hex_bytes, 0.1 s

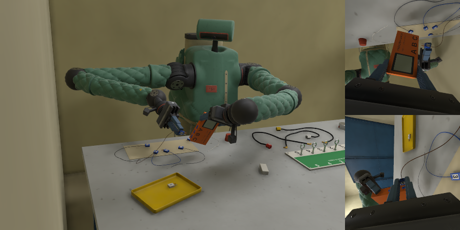R 44 478 1167, 47 35 -81, -39 90 17, 15. L 167 424 1144, -40 47 79, -90 -35 -25, 70. Camera 592, 1 34 94, 100 -4 0

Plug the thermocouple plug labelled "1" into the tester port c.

7D37F2826800800800FFF800801801800800800755
